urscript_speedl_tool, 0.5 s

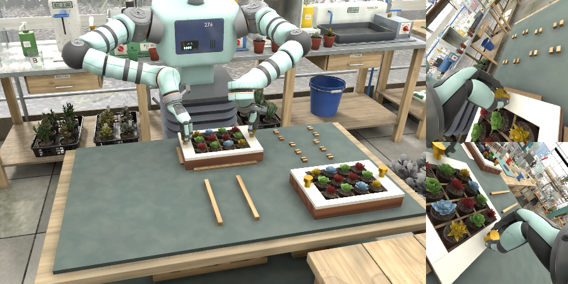R -96 612 1123, 0 100 1, 50 1 -87, 18, tips 13 23 104, 18 54 106, 3 52 105. L 132 612 1173, 0 100 0, -40 0 -92, 18, tips 15 -23 104, 19 -53 106, 4 -53 105. Base. Camera 699, 0 49 87, 100 0 0

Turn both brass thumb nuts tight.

speedl(in_tool([-0.001, 0.002, -0.002, -0.02, 0.00, 1.02]), a=5) # right
rq_move(246) # right
set_thumb([0.000, 0.000, 0.000]) # right
set_index([0.000, 0.000, 0.000]) # right
set_middle([0.000, 0.000, 0.000]) # right
speedl(in_tool([0.001, 0.001, 0.001, 0.00, -0.02, 1.03]), a=5) # left
rq_move(245) # left
set_thumb([0.000, 0.000, 0.000]) # left
set_index([0.000, 0.000, 0.000]) # left
set_middle([0.000, 0.000, 0.000]) # left
set_base([0.000, 0.000, 0.000])
